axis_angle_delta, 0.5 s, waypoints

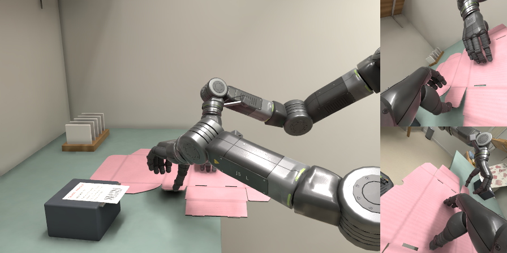R 549 -103 816, 1 2 -100, 1 100 2, 96, tips 15 -13 123, 21 104 125, 4 105 125, -13 107 122, -28 104 102. L 638 96 849, 23 -29 -93, -58 72 -37, 45, tips 12 -14 125, 21 -74 126, 4 -74 125, -12 -75 122, -27 -77 109. Base. Camera 472 853 1200, 15 -95 -28, -99 -15 -1

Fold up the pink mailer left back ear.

right position: -0.1 0.0 -0.8; rotation: -0.95 0.31 -0.09 2.1; gripper: 9.6; thumb: 0.0 0.0 0.0; index: 0.0 0.2 -0.1; middle: -0.2 0.3 0.1; ring: 0.0 0.0 0.0; little: 0.1 0.0 0.0
left position: 0.4 -6.8 3.0; rotation: 0.71 0.50 -0.50 12.7; gripper: 3.3; thumb: 0.8 -1.3 -0.1; index: 0.0 0.0 0.0; middle: 0.0 0.1 0.0; ring: 0.0 0.0 0.0; little: 0.0 0.1 0.0
base: 0.0 0.0 0.0
